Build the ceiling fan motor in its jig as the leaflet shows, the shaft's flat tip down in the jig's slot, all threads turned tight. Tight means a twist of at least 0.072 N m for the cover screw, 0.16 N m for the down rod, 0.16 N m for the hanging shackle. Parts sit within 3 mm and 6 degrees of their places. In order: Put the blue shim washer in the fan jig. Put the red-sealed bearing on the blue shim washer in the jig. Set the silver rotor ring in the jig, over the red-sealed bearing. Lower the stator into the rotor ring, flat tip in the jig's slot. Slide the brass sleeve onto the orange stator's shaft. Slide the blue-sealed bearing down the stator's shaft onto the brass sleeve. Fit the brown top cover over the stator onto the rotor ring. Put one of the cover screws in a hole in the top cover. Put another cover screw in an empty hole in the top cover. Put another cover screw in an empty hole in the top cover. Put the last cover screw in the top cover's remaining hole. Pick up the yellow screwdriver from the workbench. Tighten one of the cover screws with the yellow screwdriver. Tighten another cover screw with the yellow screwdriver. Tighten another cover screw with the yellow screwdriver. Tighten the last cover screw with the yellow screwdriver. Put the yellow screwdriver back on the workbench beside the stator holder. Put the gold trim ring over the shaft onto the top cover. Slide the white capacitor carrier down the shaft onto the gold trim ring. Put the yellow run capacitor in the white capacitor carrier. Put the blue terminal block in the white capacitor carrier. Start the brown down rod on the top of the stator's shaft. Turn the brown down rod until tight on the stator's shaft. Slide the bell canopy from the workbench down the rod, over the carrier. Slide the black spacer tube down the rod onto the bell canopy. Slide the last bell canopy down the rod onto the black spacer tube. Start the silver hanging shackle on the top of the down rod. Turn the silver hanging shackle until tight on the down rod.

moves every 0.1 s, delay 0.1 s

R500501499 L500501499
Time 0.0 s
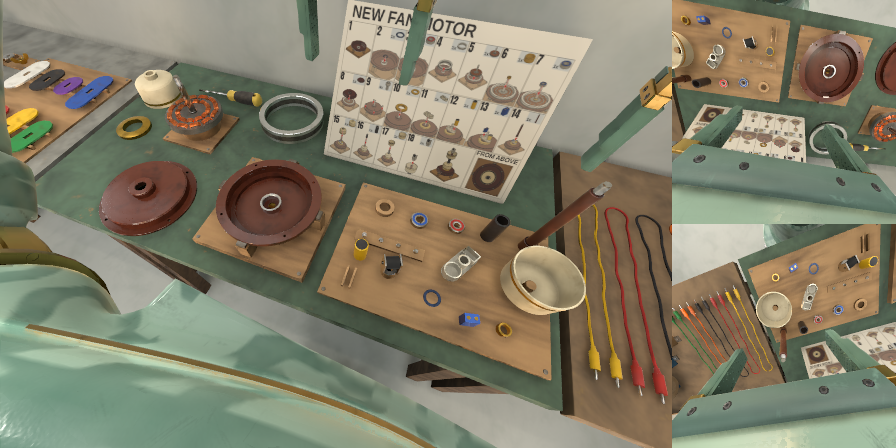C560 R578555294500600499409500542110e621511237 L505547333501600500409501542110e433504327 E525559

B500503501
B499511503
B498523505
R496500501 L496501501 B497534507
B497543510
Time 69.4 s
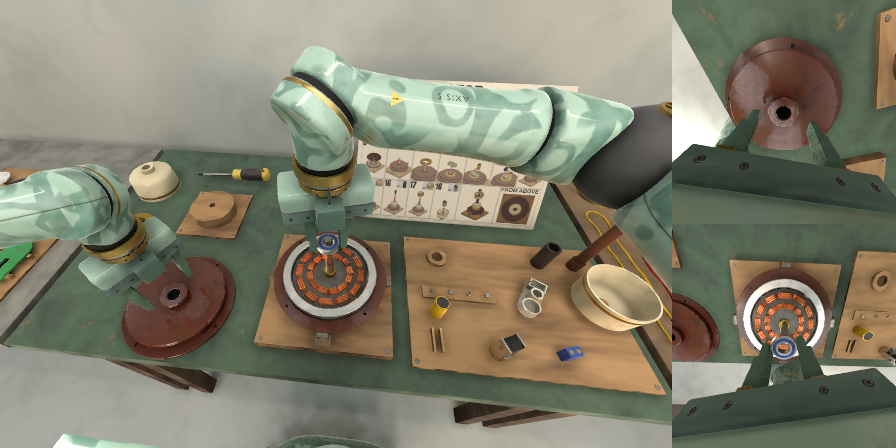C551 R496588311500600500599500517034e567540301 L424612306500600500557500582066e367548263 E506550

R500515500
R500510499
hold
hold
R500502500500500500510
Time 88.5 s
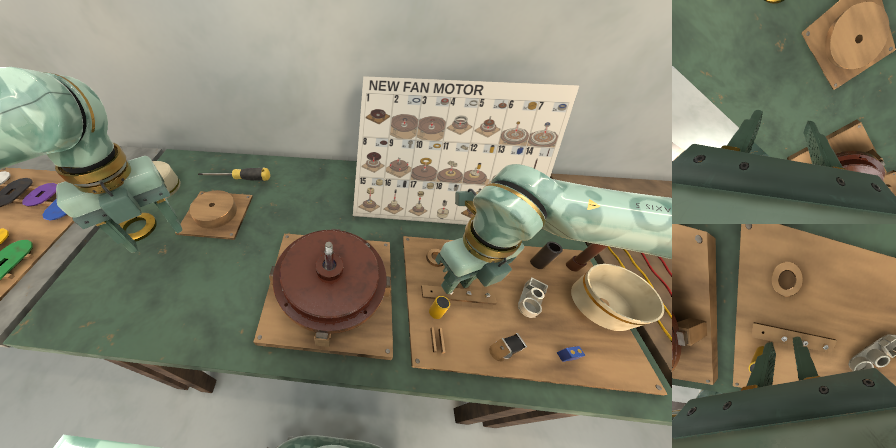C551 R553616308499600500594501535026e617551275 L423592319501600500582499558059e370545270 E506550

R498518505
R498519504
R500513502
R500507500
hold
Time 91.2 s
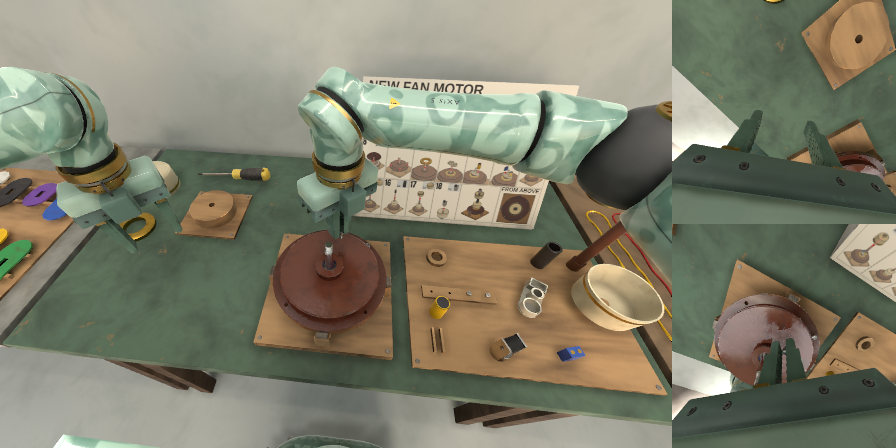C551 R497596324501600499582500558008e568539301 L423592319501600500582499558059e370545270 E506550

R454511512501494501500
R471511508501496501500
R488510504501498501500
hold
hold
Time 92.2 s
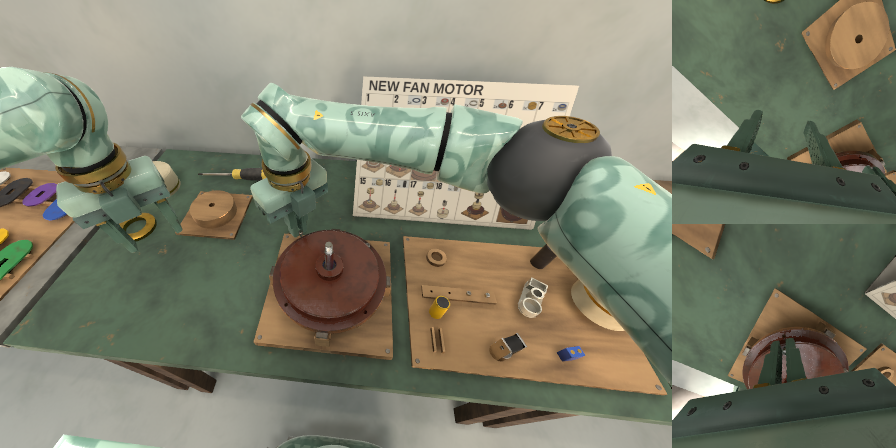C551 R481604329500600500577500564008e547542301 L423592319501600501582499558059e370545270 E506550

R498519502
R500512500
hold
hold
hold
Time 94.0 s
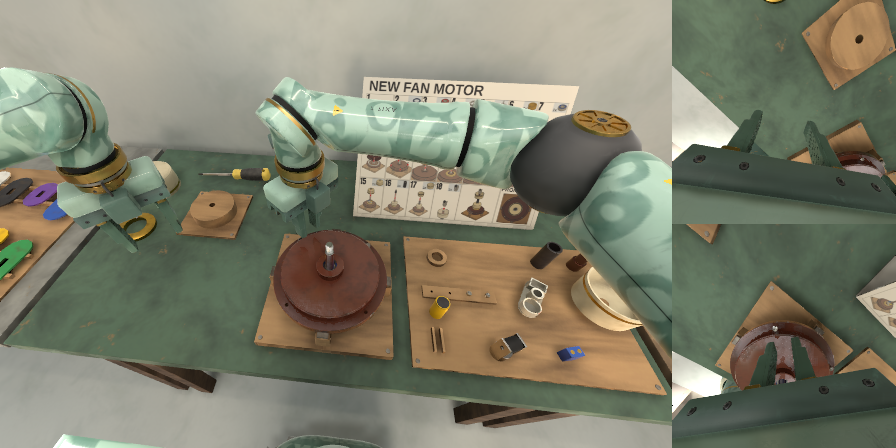C551 R488599328500600501568500573022e556541301 L423592319501600501582499558059e370545270 E506550

R551493484499486499500
R552501484499486499503
R552509485499486499500
R552516485499486499500
R551519485499486499500
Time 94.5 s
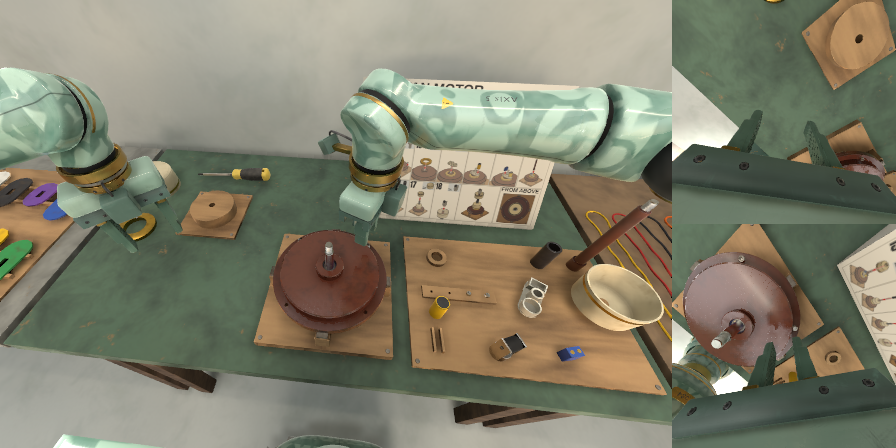C551 R514596321500600501547500588025e583536298 L423592319501600500582499558059e370545270 E506550

R550520486500485500500
R549520486500485500500
R549520485499486499500
R549520485499486499500
R549521485500486499500
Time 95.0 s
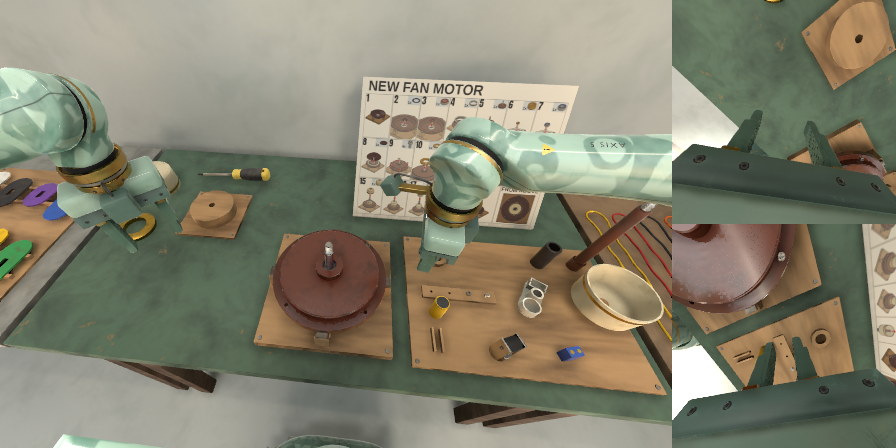C551 R542607313500600500520500598025e610539283 L423592319501600500582499558059e370545270 E506550

R547523486500486500500
R541523488500487500500
R525516493500492499500
hold
R500501499
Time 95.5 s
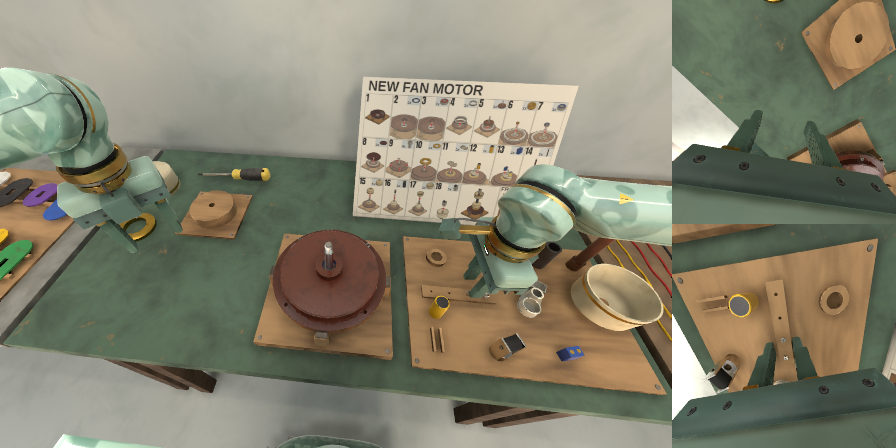C551 R561616308500600501501499600025e621542272 L423592319501600501582499558059e369545270 E506550

hold
R500502500500500500495
R497510500
R494517500
R495518500
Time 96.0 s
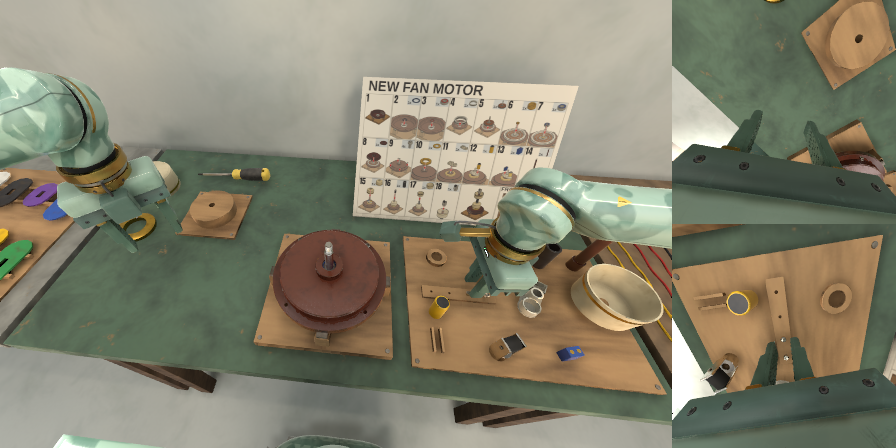C551 R561617307500600500500500600020e620542272 L423592319501600501582499558059e370545270 E506550

R498514500
hold
R500503499
hold
R500501499500500500480
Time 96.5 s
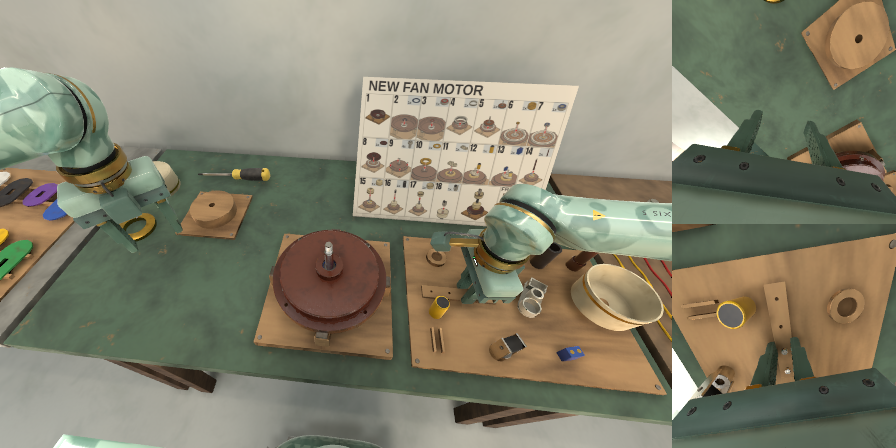C551 R560623307500600500500500600020e619545273 L423592319501600500582499558059e370545270 E506550

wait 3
R500501500
hold
hold
R497484499500498500500
R491468498500495500500
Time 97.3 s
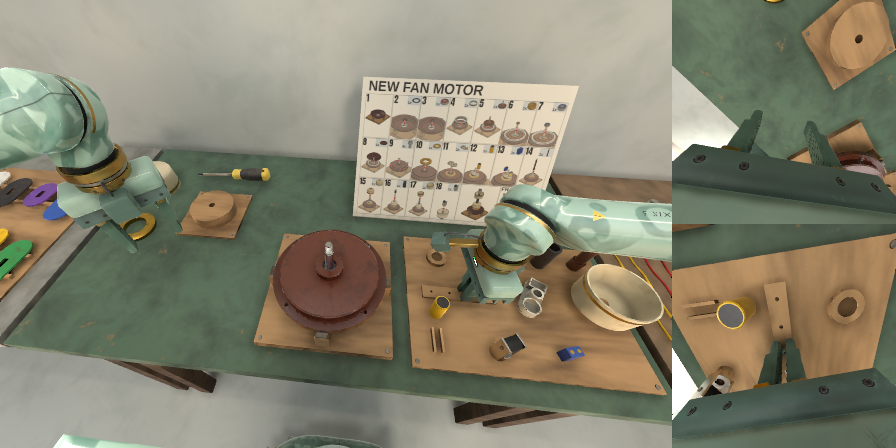C551 R560622307500600500500500600008e619545273 L423592319501600500582499558059e370545270 E506550

R475465497500491500500
R458473495499489500500
R448479494499488500500
R446482493500487500500
R446483492500487500500
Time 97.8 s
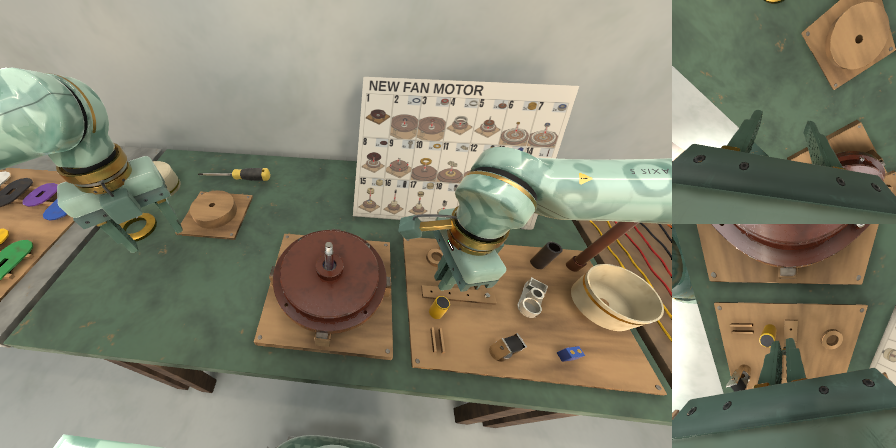C551 R542607305500600500483500598008e611538282 L423592319501600500582499558059e370545270 E506550

R446483492500487500500
R446483493500488501500
R446484493500488501500
R445486493500487501500
R444490493500487500500
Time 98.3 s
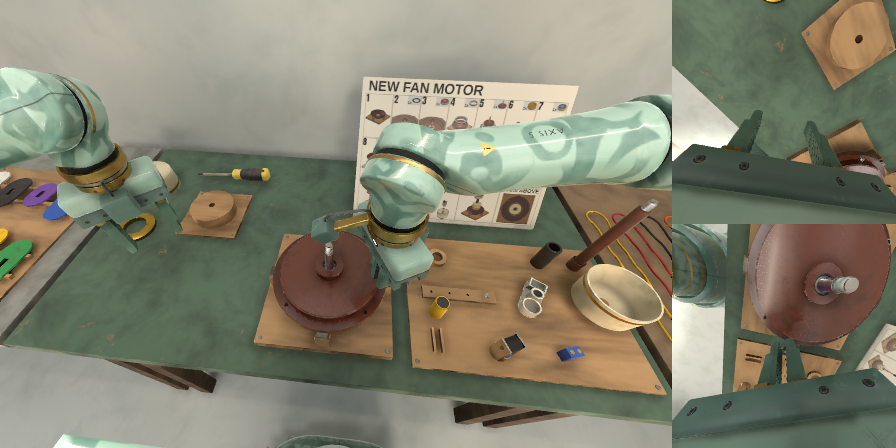C551 R514598301500600500461500592008e587533296 L423592319501600500582499558059e370545270 E506550

R444497493500488500500e446501512
R444504493500488501500
R445510493500487501500
R449513494501488501500
R467514496501492501500
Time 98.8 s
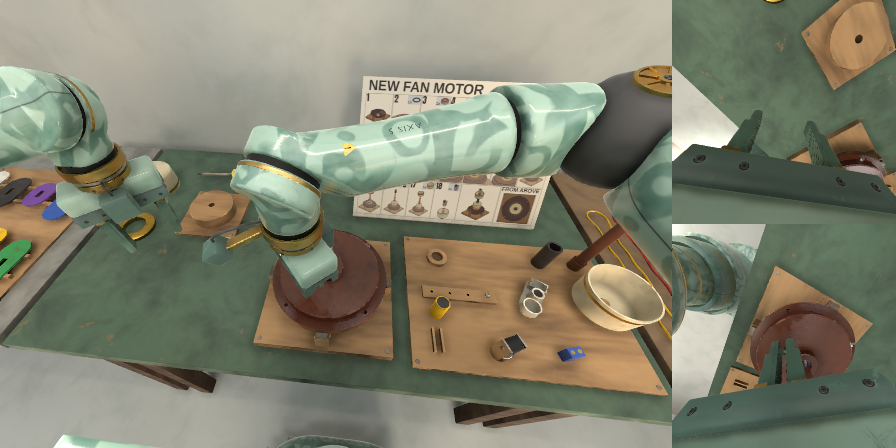C551 R485598297501600499441501580008e558533301 L423592319501600500582499558059e370545270 E506550

R487511498500496501500
R499507500
hold
hold
hold
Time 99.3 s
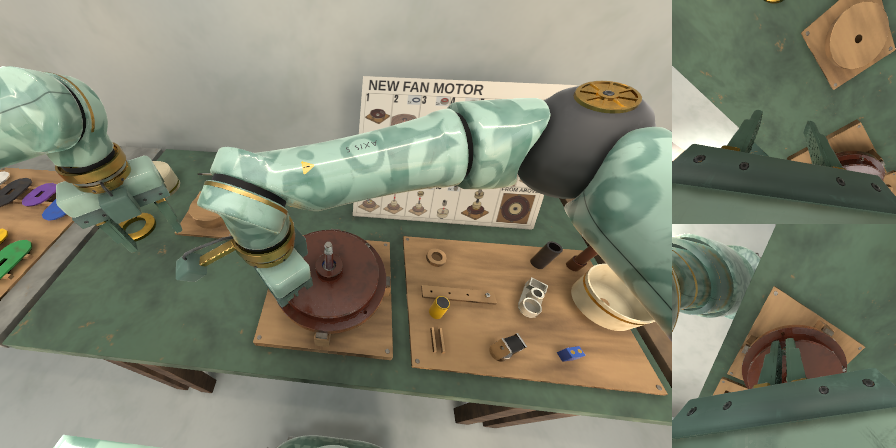C551 R479601297500600500436500577008e550535301 L423592319501600500582499558059e370545270 E506550

R497510497
R494519494
R495522494
R498519498
R500512500
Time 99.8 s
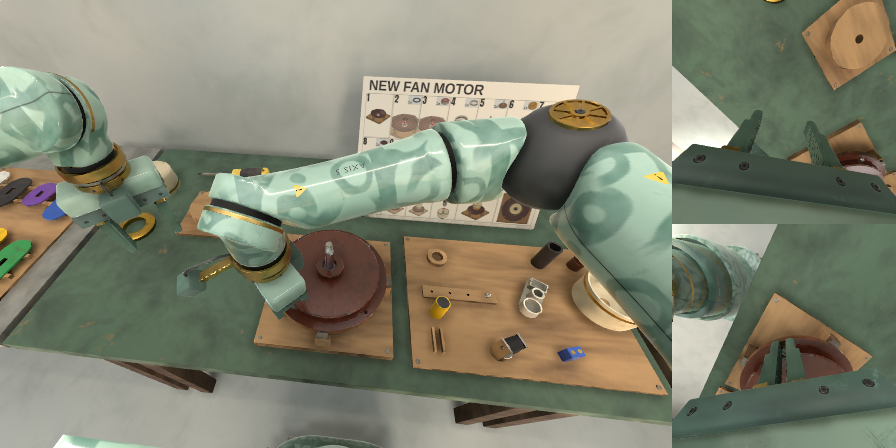C551 R477608295500600500436500577008e548539301 L423592319501600500582499558059e370545270 E506550

hold
hold
R501503500
R501505500500500500511
hold
R501504499
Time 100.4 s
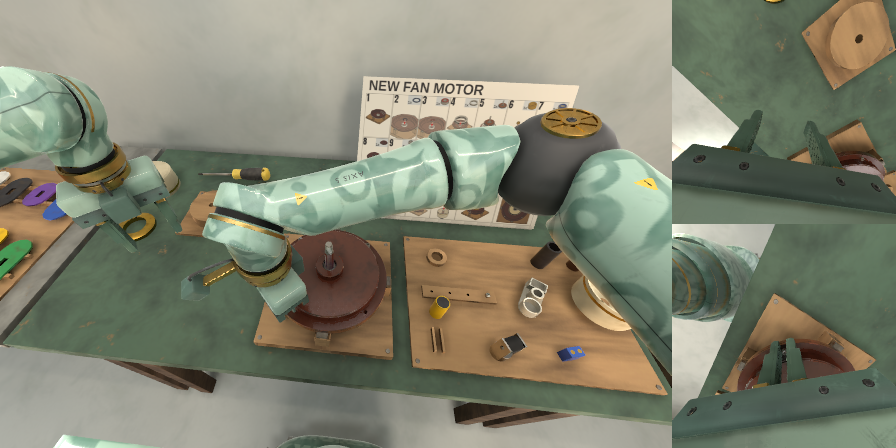C551 R477610295500600500436500577018e548541301 L423592319501600501582499558059e370545270 E506550

hold
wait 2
R503489499501497500500
R508475500501494500503
R522469502500491500500
R536473503500489500500
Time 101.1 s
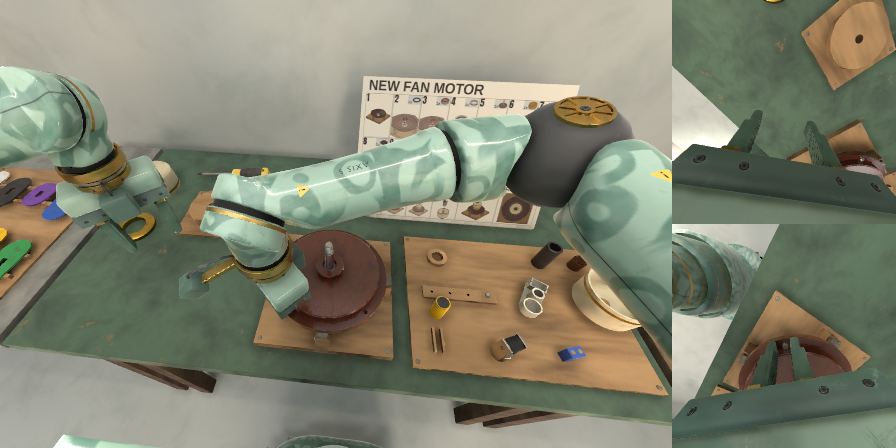C551 R478605295500600501433499574022e549537301 L423592319501600500582499558059e370545270 E506550

R546479505500488499500e546483499
R550484505500487499500
R551491505499487499500
R553497505499487499503
R553504506499488499500
